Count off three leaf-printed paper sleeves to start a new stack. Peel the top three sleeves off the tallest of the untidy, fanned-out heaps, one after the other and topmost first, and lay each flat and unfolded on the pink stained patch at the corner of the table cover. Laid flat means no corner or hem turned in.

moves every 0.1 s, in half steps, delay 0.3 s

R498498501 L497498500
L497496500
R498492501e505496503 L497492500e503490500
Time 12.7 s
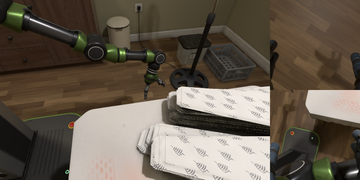C549 R432532278530592524547508412126t500425646i512574647m488574647e458547206 L529688415524597496420517442126t500575645i512426647m488426647e452601407

R496486501e503488503 L498484501e503482500
R496476501e503478503 L498476501e504472502
R496468501e505472503 L497468500e503464500
R498460501e507464505 L497460500e503456500
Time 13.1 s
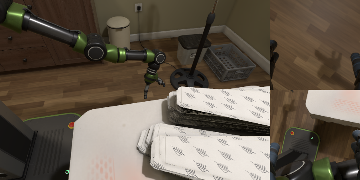C549 R432531278530592525547508412126t500425646i512574647m488574647e458547207 L529688415524597496420517442126t500575645i512426647m488426647e451601407

R498454501e507456505 L497452500e503450500
R498446501e507450505 L497444500e500450500
R496440501e507442505 L497438500e497452500
R496434501e505438503 L497434500e494454499
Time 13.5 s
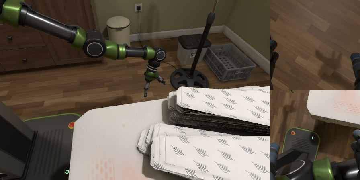C549 R432525278530592525547508412126t500425646i512574647m488574647e458542206 L529682415524597496420517442126t500575645i512426647m488426647e451596407

R496440501e505442503 L497440500e499450498
R498442501e507446505 L498442501e500448500
R498450501e507452505 L498448501e504444502
R498450501e507454505 L498448501e503444500
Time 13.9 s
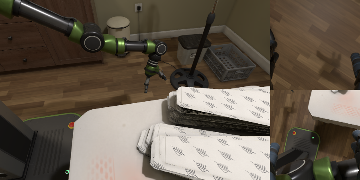C549 R432515278530592525547508412126t500425646i512574647m488574647e458532206 L529672415524597496420517442126t500575645i512426647m488426647e451589406

R497450503e507452505 L497448500e503444500
R496446501e505450503 L497446500e503444500
R496448501e505450503 L497446500e503442500
R497446500e507450505 L497444500e503442500
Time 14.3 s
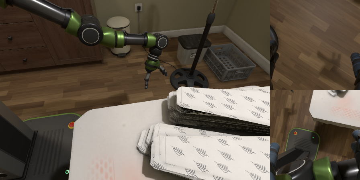C549 R432506278530592525547508412126t500425646i512574647m488574647e458523206 L529663415524597496420517442126t500575645i512426647m488426647e450580406

R498444501e507448505 L498444501e503442500
R498446501e507448505 L498446501e503444500
R497448503e507450505 L498446501e503446500
R497450503e507452505 L497448500e503446500
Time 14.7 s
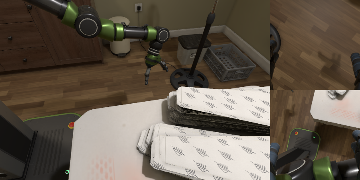C549 R432497278530592524547508412126t500425646i512574647m488574647e458514206 L529654415524597496420517442126t500575645i512426647m488426647e450571406

R496448501e507452505 L497448500e503444500
R497448500e507452505 L497448500e504442502
R497446500e507450505 L497444500e503444500
R498446501e507450505 L497444500e503442500
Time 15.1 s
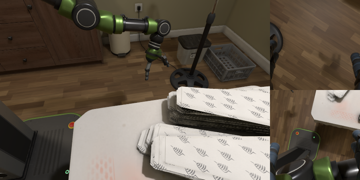C549 R432488278530592525547508412126t500425646i512574647m488574647e458505206 L529645415524597496420517442126t500575645i512426647m488426647e450562406

R497444503e507446505 L497442500e503442500
R497444503e507448505 L498444501e504440502
R496446501e507450505 L498446501e504442502
R496450501e507452505 L498448501e504444502
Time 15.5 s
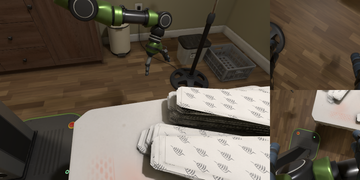C549 R432479277530592525547508412126t500425646i512574647m488574647e458496206 L529636415524597496420517442126t500575645i512426647m488426647e450553406

R496450501e507454505 L497450500e504446502
R497450503e507454505 L497450500e504444502
R497448503e507452505 L497448500e503444500
R497450503e507454505 L497448500e504444502
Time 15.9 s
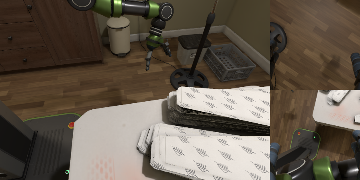C549 R432470278530592525547508412126t500425646i512574647m488574647e458487206 L530627415524597496420517442126t500575645i512426647m488426647e450544406

R497448500e507452505 L497446500e503446500
R497448500e507452505 L496446501e503446500
R497446500e507450505 L496446501e503444500
R497444503e508448506 L498444501e503442500
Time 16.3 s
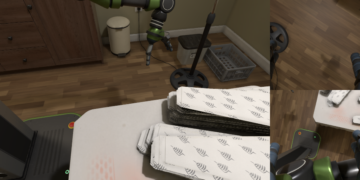C549 R432462278530592525547508412126t500425646i512574647m488574647e458478206 L530618415524597496420517442126t500575645i512426647m488426647e450536406

R497446503e508450506 L498446501e504444502
R497450503e508454506 L498448501e504444502
R496452501e507454505 L497450500e504444502
R496450501e507454505 L497448500e503444500
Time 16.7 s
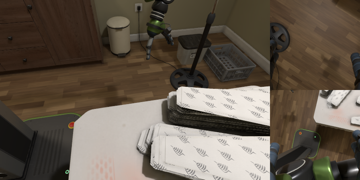C549 R432452277530592525547508412126t500425646i512574647m488574647e458470206 L529609415524597496420517442126t500575645i512426647m488426647e450527406

R496448501e507452505 L497448500e504444502
R496448501e508452506 L496448501e503446500
R497450503e508454506 L496450501e504444502
R497454503e508458506 L496452501e507440502
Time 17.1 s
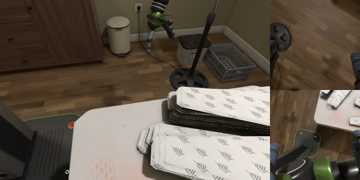C549 R432444278530592525547508412126t500425646i512574647m488574647e458461206 L530601415524597496420517442126t500575645i512426647m488426647e450518406

R497460503e508464506 L497458500e513430503
R496468501e507472505 L497466500e511440504
R496476501 L497474500e510458502
R497484500 L496484501e504478502
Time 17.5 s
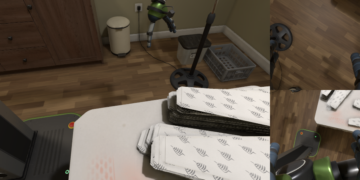C549 R432436278530592525547508412126t500425646i512574647m488574647e458453206 L529593415524597496420517442126t500575645i512426647m488426647e450509406

hold
hold
R497496503
hold
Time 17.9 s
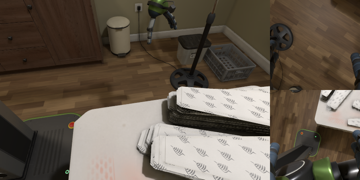C549 R432432277530592525547508412126t500425646i512574647m488574647e458448206 L530589415524597496420517442126t500575645i512426647m488426647e452502406

hold
hold
L504494479503506495500t500493500i500507500m500507500
L510492453507512489500t500488500i500512500m500512500
L517490419512520483500t500488500i500512500m500512500
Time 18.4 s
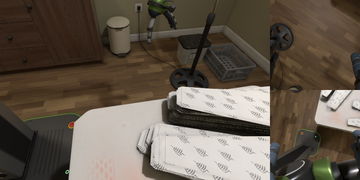C549 R432432278530592525547508412126t500425646i512574647m488574647e458448206 L530589415524597496420517442126t500575645i512426647m488426647e451502407

L522484397515526477500t500489500i500511500m500511500
L521480380517530473500t500489500i500511500m500511500
L516476371516532472500t500489500i500511500m500511500
L508472367516532472500t500489500i500511500m500511500
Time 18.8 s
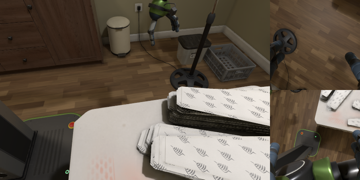C549 R432432278530592524547508412126t500425646i512574647m488574647e458448206 L532588406530595498418525449108t500563646i512438647m488438647e448507402

L498470368514530470500t500489500i500511500m500511500
L488466368513530471500t500498500i500502500m500502500
L479464370512530470500t500489500i500508500m500508500
L470460375509530470500t500500499i500500499m500500499
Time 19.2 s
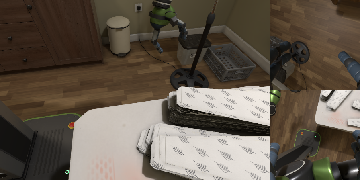C549 R432432277530592525547508412126t500425646i512574647m488574647e458448206 L535584384545589500415543468082t500550646i512451647m488451647e440517389

L461458377509530470500t500490499i500508499m500508499
L454454380506528469500t500501500i500501500m500501500
L446452384506528469500
L437450389506528469500t500503500
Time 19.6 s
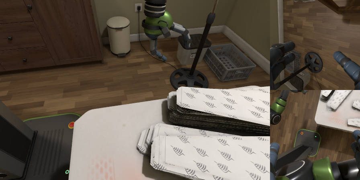C549 R432432277530592525547508412126t500425646i512574647m488574647e458448207 L532577361560580497420559487070t500543646i512457647m488457647e429524380

L429448395503528469500
L422446401503528469500
L418444409502526470500
L416442416499524470500
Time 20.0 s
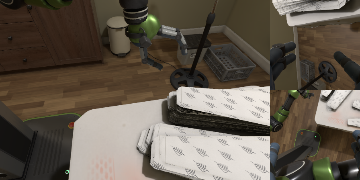C549 R432432277530592525547508412126t500425646i512574647m488574647e459448207 L523569341572569489431573502068t500543646i512458647m488458647e416531375

L416444426498524473500
L428452443498520476500
L443462459499514483500
L465476477498508488500
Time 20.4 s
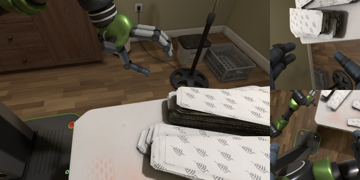C549 R432432277530592525547508412126t500425646i512574647m488574647e459448207 L510559325580555478446583512068t500543645i512458647m488458647e403535375

hold
L493496498499502498500
hold
hold
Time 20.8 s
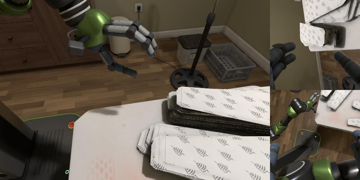C549 R432432277530592525547508412126t500425646i512574647m488574647e459448207 L501553318583547471456588515068t500543645i512458647m488458647e394537377

hold
hold
hold
L497498503
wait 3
L514514499502498506500
L533530496504494515500
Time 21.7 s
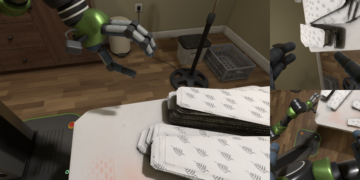C549 R432432277530592525547508412126t500425646i512574647m488574647e459448207 L501553318583547471456588515068t500543645i512458647m488458647e393538377

L556548490507490525500
L570560487508486532500
L578568485509486536500
L577568486509486536500
L565558488508488529500
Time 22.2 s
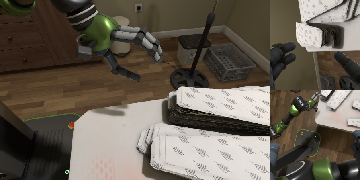C549 R432432278530592524547508412126t500425646i512574647m488574647e459448207 L505558317581553474449585516068t500543645i512458647m488458647e399536374

L551544492506490523500
L529524497
hold
hold
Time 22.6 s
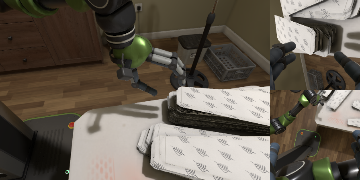C549 R432432277530592525547508412126t500425646i512574647m488574647e459448207 L519570314570570484432572515068t500543645i512458647m488458647e417528364

hold
hold
hold
L502516499501500504500
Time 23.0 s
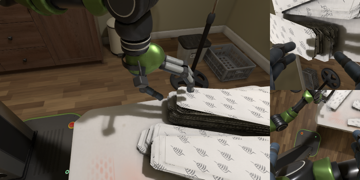C549 R432432277530592525547508412126t500425646i512574647m488574647e459447207 L522573314566574486427567514068t500543645i512458647m488458647e423524362

L504530499502500506500
L504534499502500506500
L503526500501502504500
L494516502
L485508504
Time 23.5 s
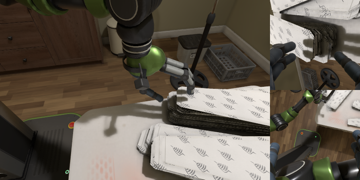C549 R432432277530592525547508412126t500425646i512574647m488574647e459448207 L523576313565575487426566515068t500543645i512458647m488458647e424523361

L477502506
L469500507
L468500508
L469500507
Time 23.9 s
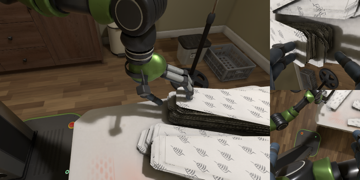C549 R432432277530592525547508412126t500425646i512574647m488574647e459447207 L523579313563576487425564516069t500543645i512457647m488458647e425523361

L478500505
hold
Li500502500
Lm500502500
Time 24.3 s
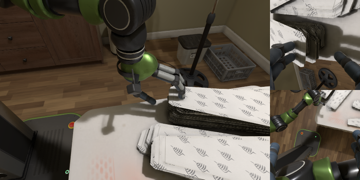C549 R432432277530592525547508412126t500425646i512574647m488574647e459448207 L518579314563576487425565516069t500543645i512457647m488457647e421526363

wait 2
L500486503499500498500t500491500i500509500m500509500
L501474504499500496500t500488500i500512500m500512500
L504468507498506494500t500488500i500512500m500512500
L507470515498516494500t500488500i500512500m500512500
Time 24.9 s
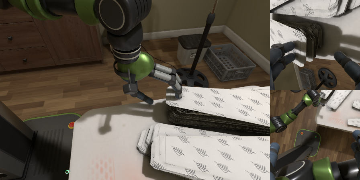C549 R432432277530592525547508412126t500425646i512574647m488574647e459448207 L517580315563576487425565516069t500543645i512457647m488457647e420526363

L512472524498526494500t500497500i500502500m500502500
L517472530496536493500t500490497i500508498m500508498
L521470535495540491500t500499500i500502500m500502500
L522470533495542491500t500491498i500508499m500508499
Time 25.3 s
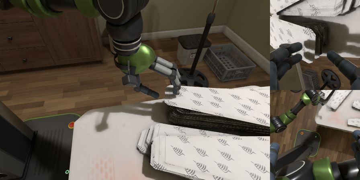C549 R432432277530592525547508412126t500425646i512574647m488574647e459448207 L518575316565574482428567519041t500529645i512471647m488471647e419527364

L520472530497542490500t500500502i500501501m500501501
L517478527497542490500t500495499i500504499m500504499
L514486520495542491500t500503501i500500501m500499500
L509492514494542492500
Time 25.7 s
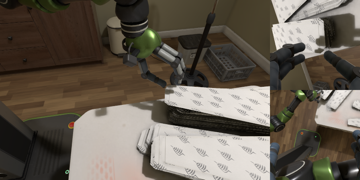C549 R432432278530592525547508412126t500425646i512574647m488574647e459448207 L521570321562571466438571533030t500523644i512476646m488476646e419528369

L505496506492542494500m500499501
L504498505492542494500
L503500500492542494500
L503502500492542494500
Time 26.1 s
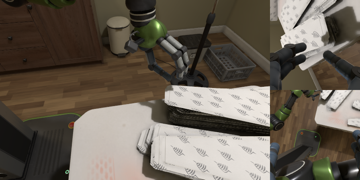C549 R432432277530592525547508412126t500425646i512574647m488574647e459448207 L524568324554567449451575545031t500524645i512476647m488476646e421528372

L503502500492542494500
L503502500493538495500
L501502502495530497500
L500500500495522497500
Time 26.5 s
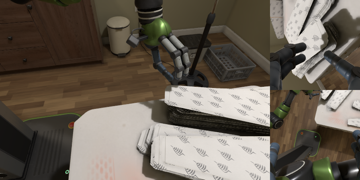C549 R432432277530592525547508412126t500425646i512574647m488574647e459448207 L524568323542562433466578552031t500525645i512476647m488476647e423527374

L498500501497514497500
hold
hold
hold
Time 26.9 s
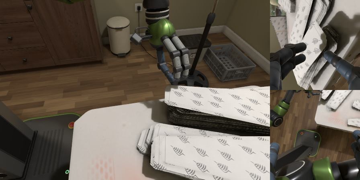C549 R432432277530592525547508412126t500425646i512574647m488574647e459448207 L525569323530559425478581554031t500525645i512476647m488476647e427525375

L497500497
L498500491
L497500490
L498498491
L498498494
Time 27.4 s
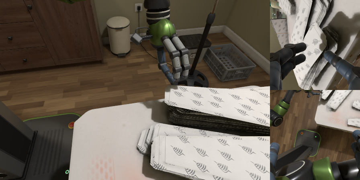C549 R432432277530592525547508412126t500425646i512574647m488574647e459448207 L525569322529559424479581555031t500525645i512476647m488476647e428525375

L496496495
hold
L497498500
hold
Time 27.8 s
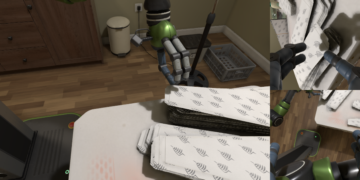C549 R432432277530592525547508412126t500425646i512574647m488574647e459448207 L525569321529559425479581555031t500525645i512476647m488476647e428524375

hold
hold
L497498500
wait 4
L497496500
L499494498
L499492498
L499492498
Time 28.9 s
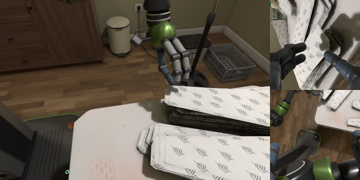C549 R432432277530592525547508412126t500425646i512574647m488574647e459448207 L524569320529559425479581555031t500525645i512476647m488476647e428524374

L497494497
L496494495
L497494490500498500500
L495496478500492500500
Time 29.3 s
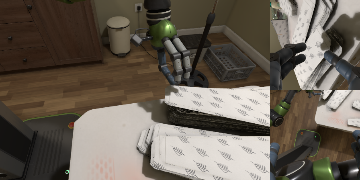C549 R432432277530592525547508412126t500425646i512574647m488574647e459448207 L524568319529559425479581555031t500525645i512476647m488476647e428524374

L493496467500486500500
L493498457500480500500
L493498454500478500500
L491496461500476500500
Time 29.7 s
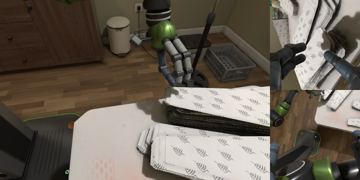C549 R432432278530592525547508412126t500425646i512574647m488574647e459448207 L524567317531559425478581554031t500525645i512476647m488476647e428524373

L488492473500476500500
L481490490500470500500
L473492502500464500500
L466498502500458500500
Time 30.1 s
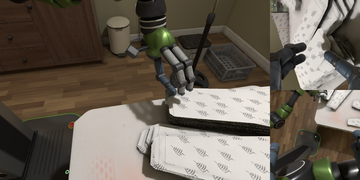C549 R432432277530592525547508412126t500425646i512574647m488574647e459448207 L523567309541559430471581551032t500525645i512476647m488476647e425525370

L463502499500454500500
L462506495500452500500
L464506494500452500500
L467508491500452500500
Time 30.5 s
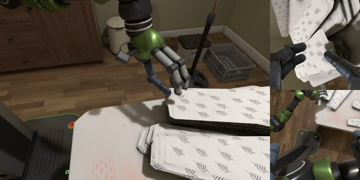C549 R432432278530592525547508412126t500425646i512574647m488574647e459448207 L520566309555559441460581544032t500525645i512476647m488476647e419529370

L472510492500452500500
L481510490499452498500
L486512489499454498500
L491512486497454497500
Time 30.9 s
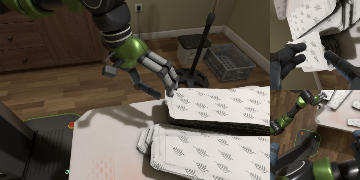C549 R432432277530592525547508412126t500425646i512574647m488574647e459448207 L514568308569560459449580531032t500525645i512476647m488476647e411532369

L494512487499456496500
L498510488499464496500
L498506491497472497500
L497504497499484498500
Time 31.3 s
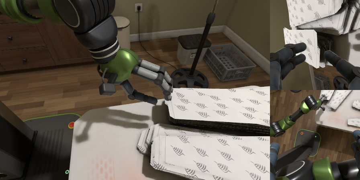C549 R432432277530592525547508412126t500425646i512574647m488574647e459448207 L513570306578558479443581515032t500525645i512476647m488476647e409532366

hold
hold
hold
L505504488t500496501i500505500m500505500
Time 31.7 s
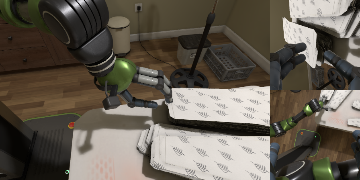C549 R432432277530592525547508412126t500425646i512574647m488574647e459448207 L513571305582557491443582506032t500525645i512476647m488476647e409531363

L514508476500500497500i500506500
L520512468t500495500m500505500
L524512470t500496499i500504499m500503499
L526508478499500498500i500501500m500502500
L527502488t500499500
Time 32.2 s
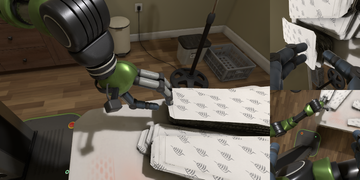C549 R432432278530592525547508412126t500425646i512574647m488574647e459448207 L514572303582557492443582506026t500522646i512480647m488479647e411530361

L527498496
L526498500
L518496500
hold
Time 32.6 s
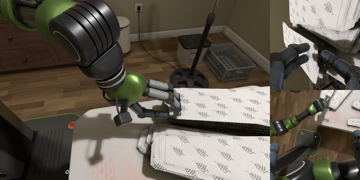C549 R432432277530592525547508412126t500425646i512574647m488574647e459447207 L518574299583556492444583506020t500519645i512482647m488482647e415527357

hold
hold
L496496501499500496500t500496500i500505500m500505500
L496494501499500493500t500495500i500506500
